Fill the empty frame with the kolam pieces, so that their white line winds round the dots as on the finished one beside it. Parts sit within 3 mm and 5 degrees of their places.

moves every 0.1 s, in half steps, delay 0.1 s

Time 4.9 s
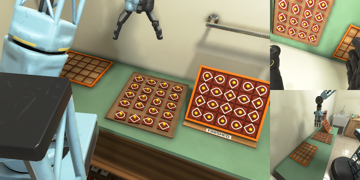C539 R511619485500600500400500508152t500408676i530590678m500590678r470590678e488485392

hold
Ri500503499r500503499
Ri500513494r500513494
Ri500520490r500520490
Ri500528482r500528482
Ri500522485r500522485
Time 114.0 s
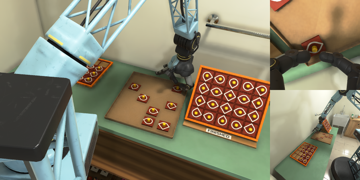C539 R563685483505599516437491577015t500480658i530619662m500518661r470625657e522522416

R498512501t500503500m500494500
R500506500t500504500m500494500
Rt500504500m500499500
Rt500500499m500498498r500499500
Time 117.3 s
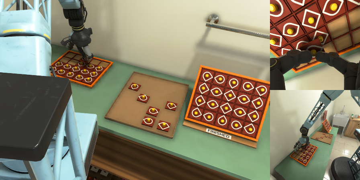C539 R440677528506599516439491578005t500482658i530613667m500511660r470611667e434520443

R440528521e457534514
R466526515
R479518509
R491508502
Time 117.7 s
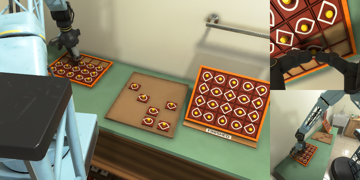C539 R426682533505599516439491579005t500482658i530613667m500511660r470611667e424527445

hold
hold
hold
R501504502500496500500
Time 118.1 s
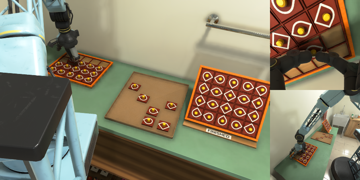C539 R425683533505599516439490578005t500482658i530613667m500511660r470611667e424528446

R498508501500494500500
R498512501
R498512501500498500500
R500512500
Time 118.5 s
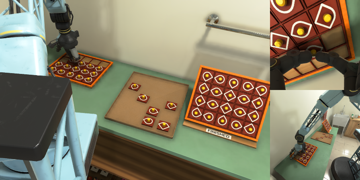C539 R425685534505599516437490577005t500482658i530613667m500511660r470611667e424529447

R502510499
hold
hold
Ri500503498m500498499
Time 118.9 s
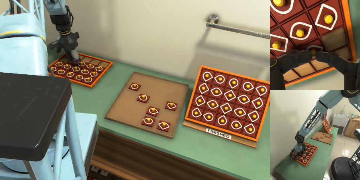C539 R425686534504599516436490576005t500482658i530613667m500511660r470611667e424530447

R500500500t500501500i500501499m500499500
R500498500t500499500i500501500m500501500
R500494500
R500484500t500498500i500499501m500502500
R503474497t500496500i500504497m500506500r500506496
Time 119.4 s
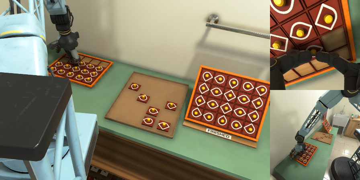C539 R425686534504599516436490576006t500482658i530614666m500511660r470611667e424530447

R511474491t500493500i500507494m500509500r500510493
R520478481i500509492m500509500r500510493
R538482464498502501500t500497500i500505496r500508494
R556482446497504503500i500505496r500505496
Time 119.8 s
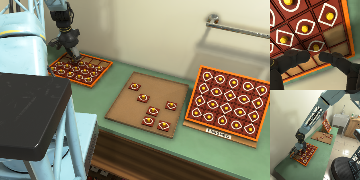C539 R427681532504599516436490576019t500476658i530616664m500519660r470619662e426525445

R575488428497504503500t500501500i500505496r500503497
R588496415497506503500i500505495
R593500408497506503500i500504496
R596500408497506503500i500504496r500501499
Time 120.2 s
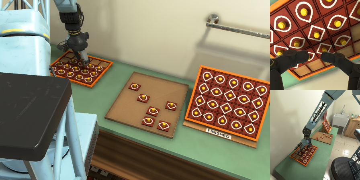C539 R442679517503599515439490579023t500476658i530621660m500522660r470624658e437516440

R596500408497506503500
R596500408496506501500
R596500408496504501500
R594500410497504503500
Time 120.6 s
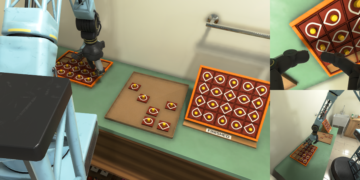C539 R463679497502599513443491581022t500476658i530621660m500522660r470624657e453508434

R596500408497506503500i500505496
R594500407495506504500
R591500409495506504500
R591500412497506503500i500501499
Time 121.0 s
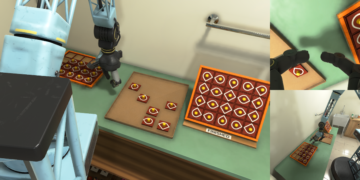C539 R483679477501599511446491583022t500476658i530624658m500522660r470624657e472503426

R589500414497506503500e571488457
R586500416497506503500e570490456
R588500415497506503500e569492451
R593500411497506503500e563494451
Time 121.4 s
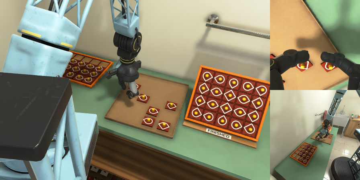C539 R502679459499600510449491586022t500476658i530625657m500522660r470624657e490500416

R593500411497504503500e560494450
R588500415497504503500
R585502417498506501500
R583504419498506501500
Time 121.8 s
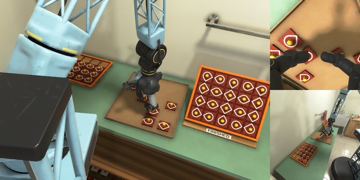C539 R522679440497600508452491588022t500476658i530625657m500522660r470624657e505499404

R571508429497504503500
R556514446
R538516464497502500500
R522512479
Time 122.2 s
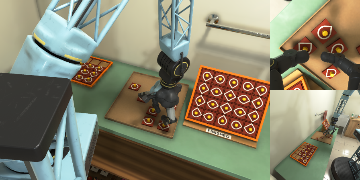C539 R537680425496600507455492589022t500476658i530625657m500522660r470624657e518501393

R510506490
hold
hold
hold
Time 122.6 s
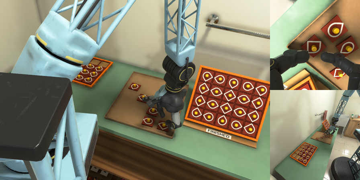C539 R540682422496600507456492589022t500476658i530625657m500522660r470624657e520502392

hold
R500514500t500502500m500498499
R500526500t500505500m500494499
R500528500m500495500
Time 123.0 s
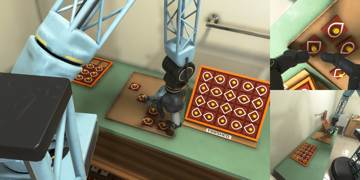C539 R540683422496600507456493589022t500476658i530625657m500522660r470624657e521503393

R500520500t500504500m500495500
R500512500t500503500m500495500
Rt500503500m500495500
R500502500t500503500m500495500
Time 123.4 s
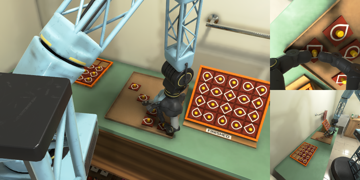C539 R540688422496600506456493589011t500481658i530625657m500516660r470624657e524507395

Rt500504500m500495500
Rt500500499m500499499
R500500500t500501499i500496503m500497498r500495504
R500498500i500494505r500494505
R500492500t500502499i500493506m500496499r500493506
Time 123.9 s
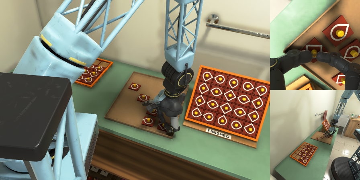C539 R540688422496600507456493589007t500482658i530623659m500513660r470622659e524507395

R499482498i500492506m500497499r500494505
R498472501i500492506r500494505
R489470509500498500500r500494505
R478470521500494500500i500496503r500495503
